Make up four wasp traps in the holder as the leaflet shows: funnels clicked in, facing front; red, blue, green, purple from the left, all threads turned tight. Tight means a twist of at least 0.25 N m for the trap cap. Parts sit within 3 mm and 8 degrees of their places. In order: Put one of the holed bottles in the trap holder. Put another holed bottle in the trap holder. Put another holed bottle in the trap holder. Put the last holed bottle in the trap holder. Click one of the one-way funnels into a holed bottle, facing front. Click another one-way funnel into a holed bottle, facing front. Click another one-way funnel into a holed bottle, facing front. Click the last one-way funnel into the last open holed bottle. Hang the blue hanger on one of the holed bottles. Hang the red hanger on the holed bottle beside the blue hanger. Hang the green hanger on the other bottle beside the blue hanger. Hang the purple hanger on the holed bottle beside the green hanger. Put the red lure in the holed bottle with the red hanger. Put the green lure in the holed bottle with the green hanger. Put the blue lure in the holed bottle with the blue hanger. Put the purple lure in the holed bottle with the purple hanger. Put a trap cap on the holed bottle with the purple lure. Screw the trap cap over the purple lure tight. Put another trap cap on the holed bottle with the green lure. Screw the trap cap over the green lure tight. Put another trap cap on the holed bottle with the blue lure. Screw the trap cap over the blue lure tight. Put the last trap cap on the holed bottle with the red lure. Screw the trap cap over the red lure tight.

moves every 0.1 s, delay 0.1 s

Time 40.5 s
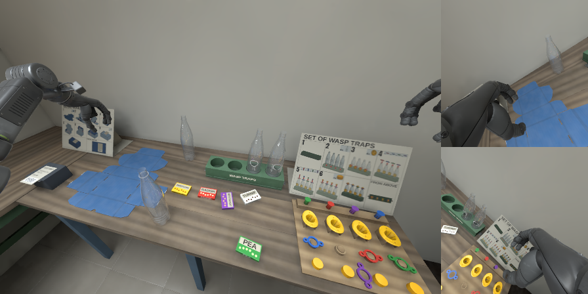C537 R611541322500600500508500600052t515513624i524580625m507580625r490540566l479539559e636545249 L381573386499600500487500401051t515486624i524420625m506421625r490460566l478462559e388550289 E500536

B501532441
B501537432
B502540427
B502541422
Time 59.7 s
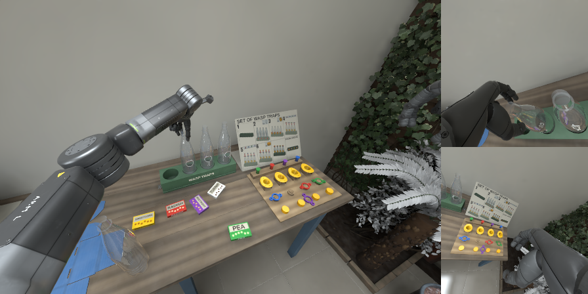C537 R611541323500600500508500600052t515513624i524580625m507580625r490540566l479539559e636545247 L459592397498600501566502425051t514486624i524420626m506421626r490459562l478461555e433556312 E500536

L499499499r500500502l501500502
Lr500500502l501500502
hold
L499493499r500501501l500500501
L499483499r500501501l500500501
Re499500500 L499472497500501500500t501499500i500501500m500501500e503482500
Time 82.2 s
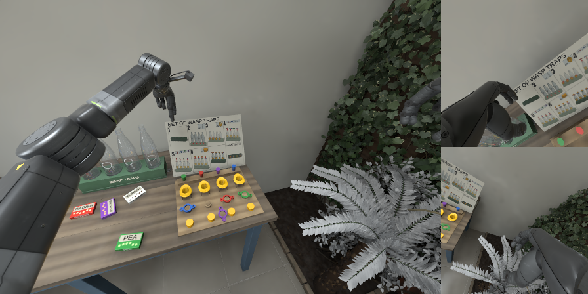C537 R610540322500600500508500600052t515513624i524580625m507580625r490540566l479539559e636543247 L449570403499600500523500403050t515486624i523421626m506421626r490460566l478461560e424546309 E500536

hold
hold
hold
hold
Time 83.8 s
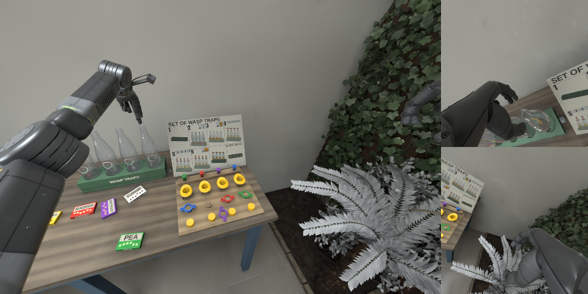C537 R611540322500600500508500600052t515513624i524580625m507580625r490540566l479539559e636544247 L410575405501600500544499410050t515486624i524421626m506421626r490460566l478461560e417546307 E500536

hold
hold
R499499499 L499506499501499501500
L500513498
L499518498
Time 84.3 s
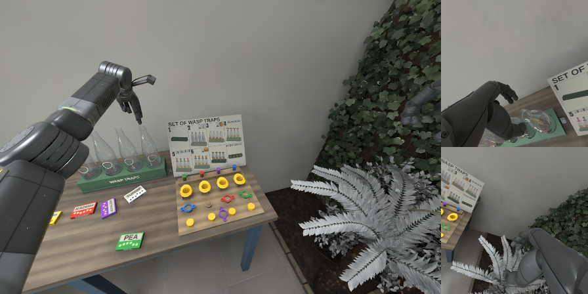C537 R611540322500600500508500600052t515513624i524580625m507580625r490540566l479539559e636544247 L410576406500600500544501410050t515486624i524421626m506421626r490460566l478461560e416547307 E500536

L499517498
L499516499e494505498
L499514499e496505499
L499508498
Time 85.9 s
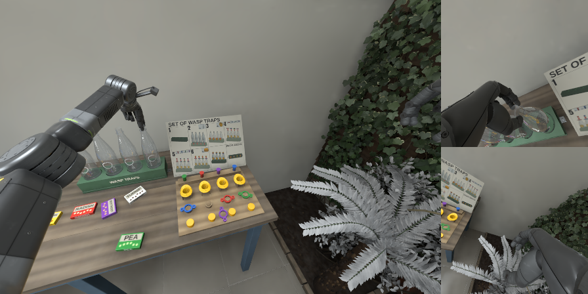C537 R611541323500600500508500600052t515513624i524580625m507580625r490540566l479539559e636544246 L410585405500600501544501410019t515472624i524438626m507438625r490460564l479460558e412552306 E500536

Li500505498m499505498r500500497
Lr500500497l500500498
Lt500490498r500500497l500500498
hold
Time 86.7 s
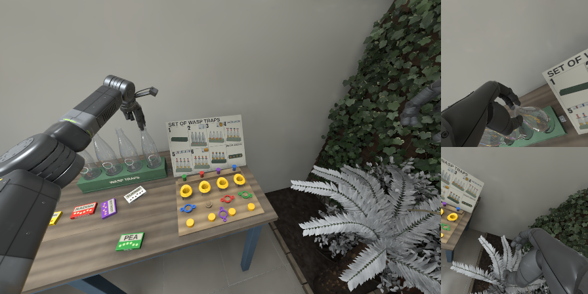C537 R611541323500600500508500600052t515513624i524580625m507580625r490540566l479539559e636544246 L410585406499600500537501407018t516471624i524438625m506438625r491460558l479460553e412553306 E500536

L499499498500515499500
L499499499501509500500
Lr500498499
hold
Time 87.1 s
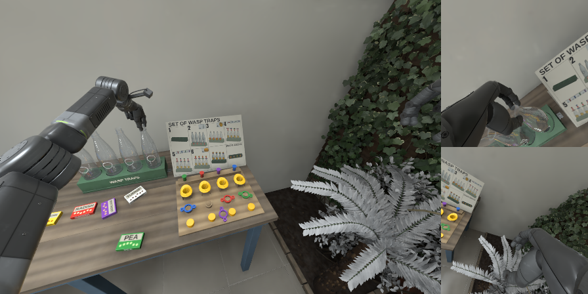C537 R611541323500600500508500600052t515513624i524580625m507580625r490540566l479539559e636544247 L410585405500600500521500402018t516471624i524438625m506438625r490459556l478459551e410553305 E500536

hold
hold
L499499499500503500500
L499499499500507500500
hold
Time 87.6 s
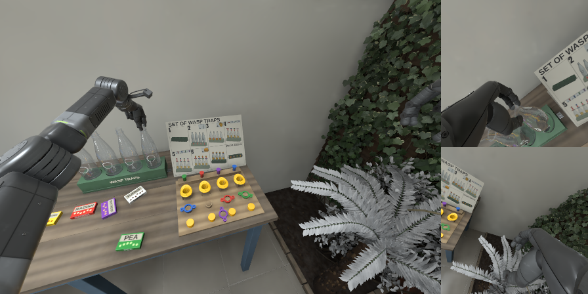C537 R611541323500600500508500600052t515513624i524580625m507580625r490540566l479539559e636544247 L410585406500600500519500402018t516471624i524438625m506438625r490457556l478459551e410553305 E500536

hold
L499499498500501500500
hold
hold
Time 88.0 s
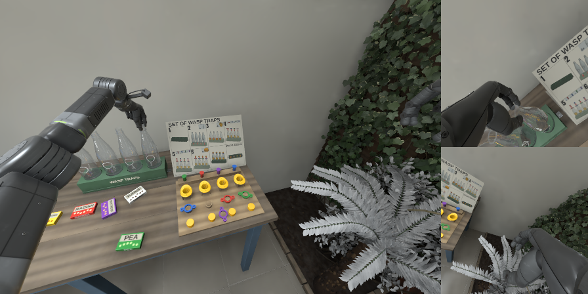C537 R611541323500600500508500600052t515513624i524580625m507580625r490540566l479539559e636544246 L410585405500600500514500401018t516471624i524438625m506438625r490457556l478459551e410553305 E500536

hold
Lt500495499i499503499m500502499
Lt500499500i500501500m500501500
Lt500501500i500499500m500499500
Lt500501500i500498500m500498500
Lt500502500i500497500m500497500
Lt500503500i500497500m500497500
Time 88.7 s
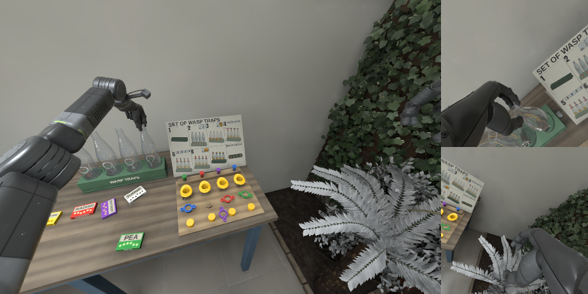C537 R611541323500600500508500600052t515513624i524580625m507580625r490540566l479539559e636544247 L410585405500600500514500401021t515473624i524437625m506437625r490457556l478459551e410553305 E500536

Lt500508500i500491500m500490500r500501504l500500502
Lt500512500i500486500m500486500l500501503
Lt500509500r500502507l501502506
Ll500501504
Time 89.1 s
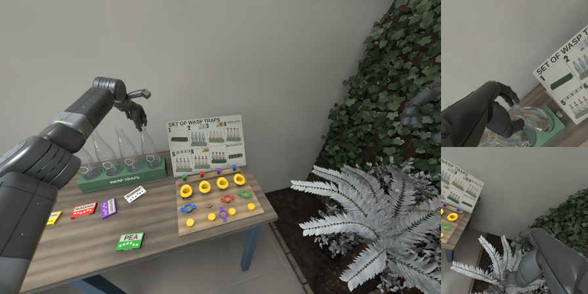C537 R611541323500600500508500600052t515513624i524580625m507580625r490540566l479539559e636544246 L410585405500600500514500401038t515480624i524428625m506427625r490458559l478459553e410553305 E500536

Lr500500503l500500503
Li499499500r500500502l500500502
Lr500500502
Ll500500502
L499494499r500500502
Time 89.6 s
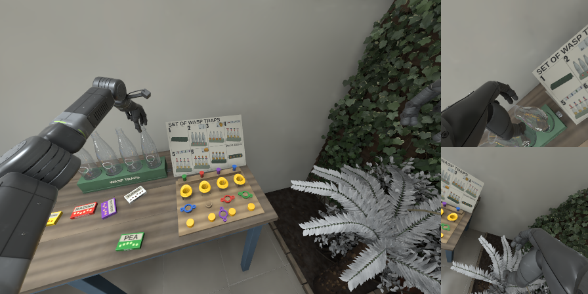C537 R611541323500600500508500600052t515513624i524580625m507580625r490540566l479539559e636544247 L410585405500600500514500401050t515486624i523421625m506421625r490459565l478461558e410553305 E500536

L500485499l501500501
L500476499
L500472498
L499478498
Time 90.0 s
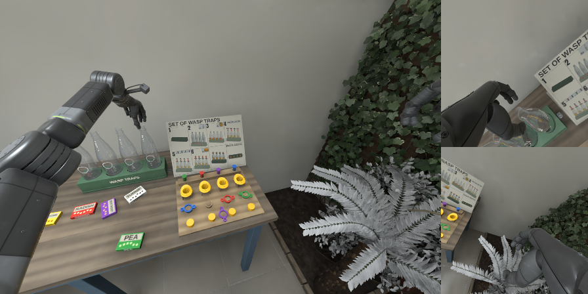C537 R611541323500600500508500600052t515513624i524580625m507580625r490540566l479539559e636544246 L410580405500600500514500401050t515486624i523421625m506421625r490459566l479460559e411551305 E500536

L499487499
hold
L499499499
hold
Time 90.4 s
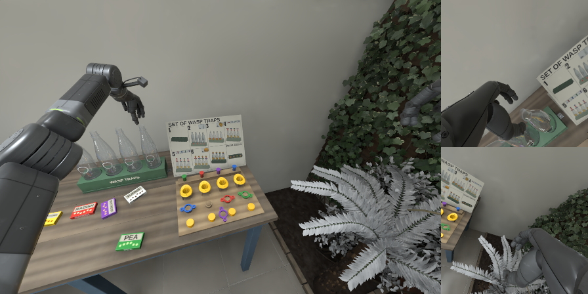C537 R611541323500600500508500600052t515513624i524580625m507580625r490540566l479539559e636544247 L410575406500600500514500401050t515486624i523421625m506421625r490459566l479460559e414547306 E500536

hold
Lt500503501i500496501m500504498
Lt499511501i497487501m499521488
Lt499520500i494479500m499533468
Lt500522498i494479498m500527459
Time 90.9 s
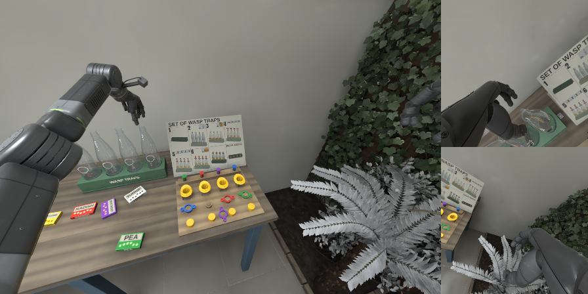C537 R611541323500600500508500600052t515513624i524580625m507580625r490540566l479539559e636544247 L410575405500600500514500401054t515493625i522411626m505436617r490459566l479460559e413547306 E500536

Li495488497m501514468
Lm501503482
Lm501501491
Lt500501500
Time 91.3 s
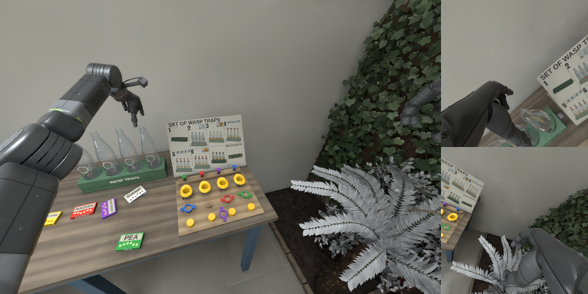C537 R611541323500600500508500600052t515513624i524580625m507580625r490540566l479539559e636544246 L410575405500600500514500401069t515511623i516398625m506457577r490459566l479460559e413547306 E500536

Lm500500498
L502500498500501500500t500498501i499502501
L516508496502504503500t500492501i499508500
L532518492503508506500t500488501i500510500
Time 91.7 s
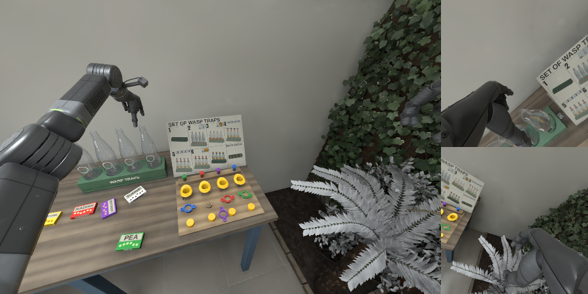C537 R611541323500600500508500600052t515513624i524580625m507580625r490540566l479539559e636544247 L411576405499600500513500401068t515511623i515400625m506457574r490459566l479460559e413547306 E500536

L544526489505512509500t500487501i500503500e477525491
L549529488505514510500t500493501i500501500
L553531487506515510500t500502500i500504501m500500499r500500499
L555532487505515510500t500508498i500502500m500499500r500501500
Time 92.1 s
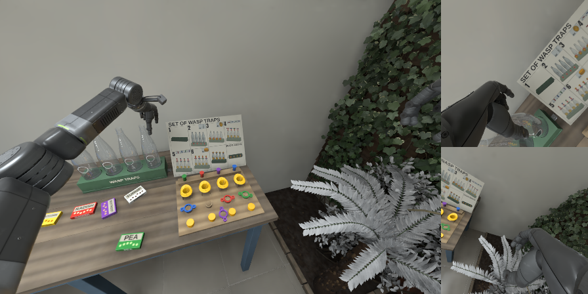C537 R611540322500600500508500600052t515513624i524580625m507580625r490540566l479539559e636544247 L428586402488599507497507400051t515498626i515407626m506457574r490459566l479460559e406556303 E500536

L554531488505515510500t500501499i500501500m500500501
L554531488505515511500t500500499i500500499m500500501
L554531488506515511500t500498499e511514504
L554531487506515511500t500497500e514514505
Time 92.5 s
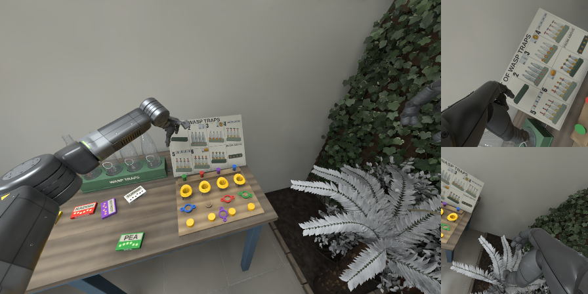C537 R611541323500600500508500600052t515513624i524580625m507580625r490540566l479539559e636544247 L448598398476596517477512403053t515501625i515410625m506456575r490460566l479460559e407564303 E500536

L554531487506515510500t500496500e517514506
L553532487506515510500t500496501i500504501m500500499r500499499e521516507
L553532487506515510500t500498500i500499500r500499500e523515507
L553531487505515511500i500499500
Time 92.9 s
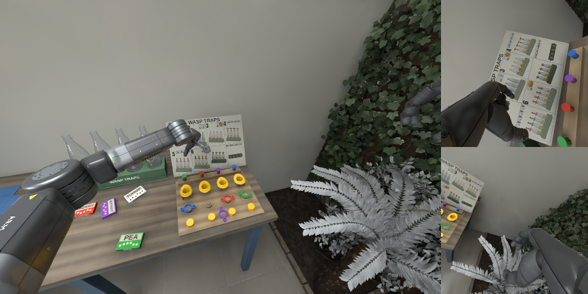C537 R611540323500600500508500600052t515513624i524580625m507580625r490540566l479539559e636544247 L468610394468590530456514411048t515497625i515411626m506456574r490460566l479460559e413569305 E500536

L553532487505514511500
L553531487506515511500m500500501
L553533487506515510500
L552531487506515510500
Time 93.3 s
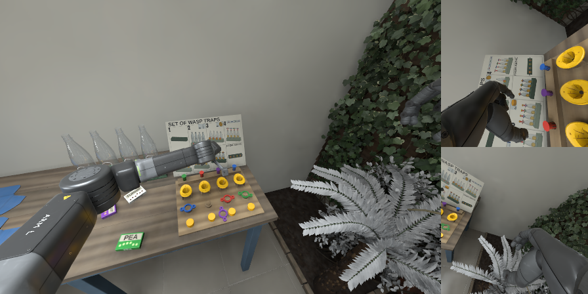C537 R611540323500600500508500600052t515513624i524580625m507580625r490540566l479539559e636544247 L489622390462582543438512422049t515497625i515410625m506456574r490459566l479460559e424575308 E500536

L552532487506514511500e540514502
L552532487506515511500e542513501
L552531487506515511500e544513498
L552531487505515510500e546517494
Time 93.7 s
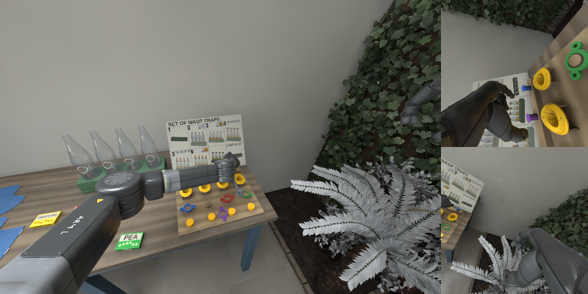C537 R611540323500600500508500600052t515513624i524580625m507580625r490540566l479539559e636544247 L509634386461573556423507437049t515497625i515410625m506456575r490459566l479460559e439581309 E500536

L544526489505512509500e540521490
L530519492504509506500e528521489
L515509495502505503500e515516492
hold
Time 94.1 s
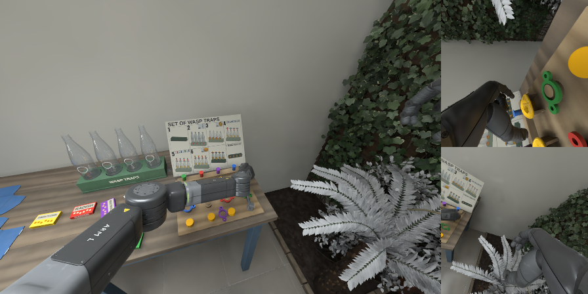C537 R610540323500600500508500600052t515513624i524580625m507580625r490540566l479539559e635544247 L524643383462565566414502449049t515497625i515410625m506456575r490459566l479460559e453588306 E500536

L500500499
hold
hold
L499499499
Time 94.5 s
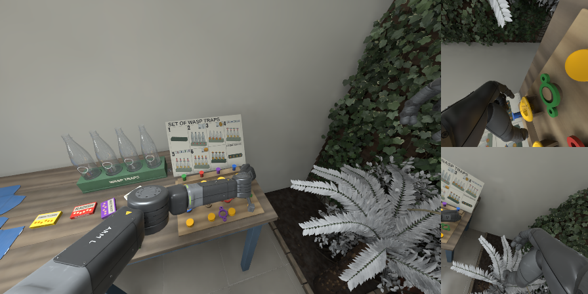C537 R610540323500600500508500600052t515513624i524580625m507580625r490540566l479539559e636543247 L525644383463565566414501450049t515497625i515410625m506456575r490459566l479460559e455590305 E500536

L499504499
L499510498
L499515498501501500500
L499514498
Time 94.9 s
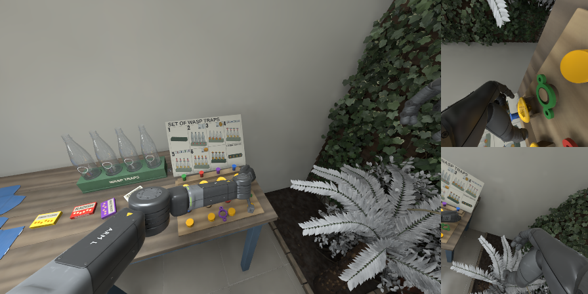C537 R610540323500600500508500600052t515513624i524580625m507580625r490540566l479539559e635544247 L525646383463565566414502450049t515497625i515410625m506456575r490459566l479460559e455591304 E500536

L498509499
L499503499
hold
Lt500498500i500503500
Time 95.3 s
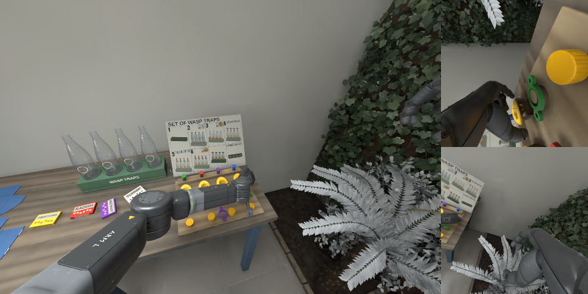C537 R610540323500600500508500600052t515513624i524580625m507580625r490540566l479539559e635544247 L525650383463564567413502450049t515497625i515410625m506456575r490459566l479460559e456593303 E500536

Lt500493500i500508500
Lt500489500i500512500
Lt500489500i500510500
Lt500492500i500505500
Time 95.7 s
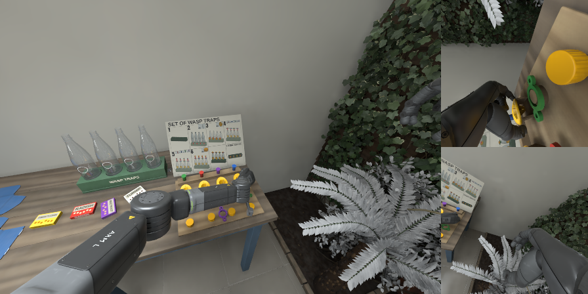C537 R610540323500600500508500600052t515513624i524580625m507580625r490540566l479539559e635544247 L525650383463564567413502451036t515489625i515419625m506456575r490459566l479460559e456593303 E500536

Lt500501500i500502500
Lt500497499i500507499m500500498r500500498l500500499
Lt501494499i501509499m500500497r500500497l500500497
Lt500492499m500500497
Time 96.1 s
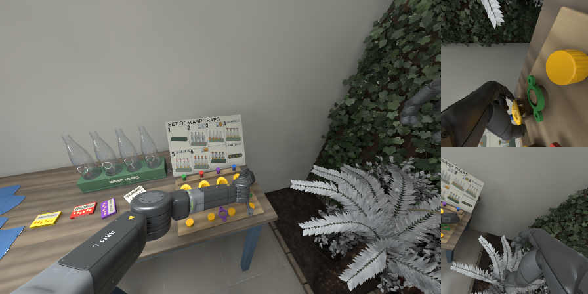C537 R610540323500600500508500600052t515513624i524580625m507580625r490540566l479539559e635544247 L525650383463564567413502451035t515489624i515421625m506456574r490459565l479460559e456593303 E500536

Lt500490499i501509499m500500497r500500497l501500497
Lm500500497r500500497
Lm500500497l500500498
Lm500500497r500500497l500500498
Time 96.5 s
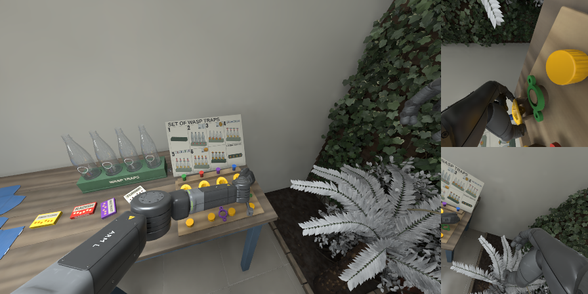C537 R610540323500600500508500600052t515513624i524580625m507580625r490540566l479539559e635544247 L525650383463564567413502451034t515488624i515421625m506456569r491460561l479460555e456593303 E500536

hold
L499492499m500500497r499500497l500499498
L499481499500499500500
L495472500501497497500m500500497r500499498l500499498
L488471501502492493500
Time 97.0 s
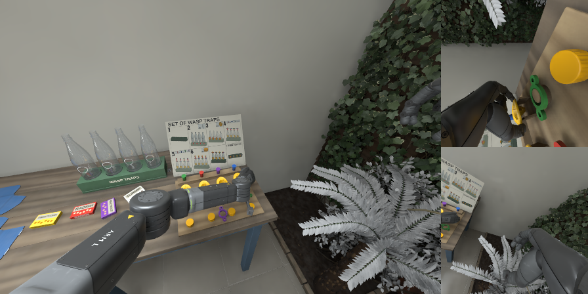C537 R610540323500600500508500600052t515513624i524580625m507580625r490540566l479539559e635544247 L525647383463564567413502450034t515488624i515421625m506456566r490460558l479459553e455592304 E500536

L480475501503488489500
L476480501503486486500m500499499r499499499l500499499e481502501
L474484501504485485500
L475486502504485485500
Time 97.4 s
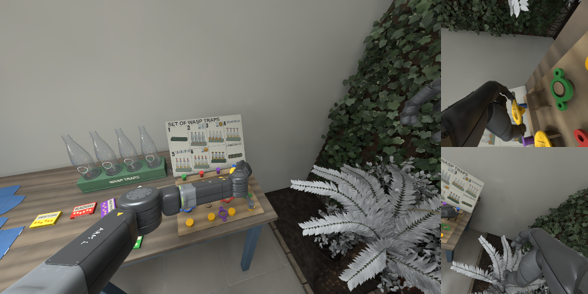C537 R610540323500600500508500600052t515513624i524580625m507580625r490540566l479539559e635544247 L519638384462567564421514440034t515488624i515421625m506456564r490459557l478459551e448591305 E500536

L475487501504484486500r500498499
L474486501504484486500
L474487500504485486500
L474487501504485486500
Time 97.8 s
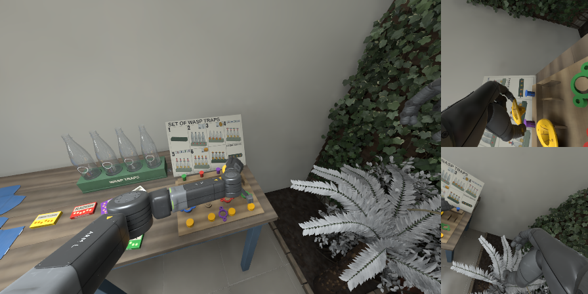C537 R611540323500600500508500600052t515513624i524580625m507580625r490540566l479539559e636544247 L510634384463571560440531426034t515488624i515421625m506455563r490457556l478458551e441594303 E500536

L474487501504485486500
L474486502505484485500e490504497
L474487501505484485500
L474488501504485486500
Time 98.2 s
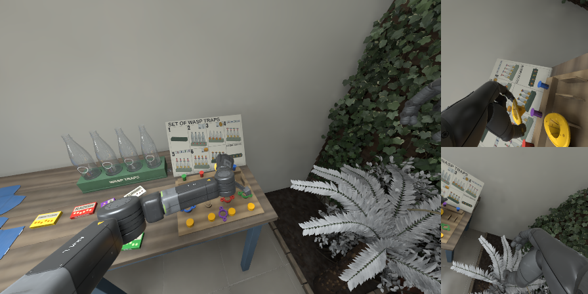C537 R611540323500600500508500600052t515513624i524580625m507580625r490540566l479539559e636544247 L500629385466575557462544419034t515488624i515421625m506455563r490457556l478458551e436597301 E500536

L474489501504485486500
L473490501504485486500
L473491501504485486500
L472492501504484486500
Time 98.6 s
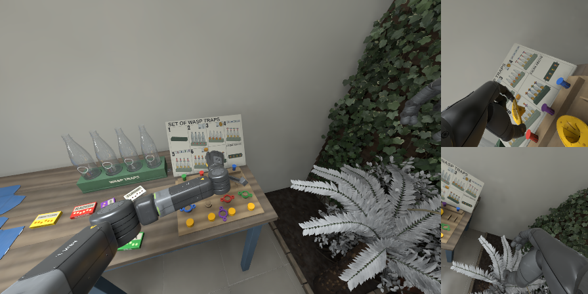C537 R611540323500600500508500600052t515513624i524580625m507580625r490540566l479539559e636544247 L491625385470578554488554416034t515488624i515421625m506455563r490457556l478458551e433599300 E500536

L473493501504484485500
L473495500504485485500e494504496
L472495501504485486500
L471496501504485486500
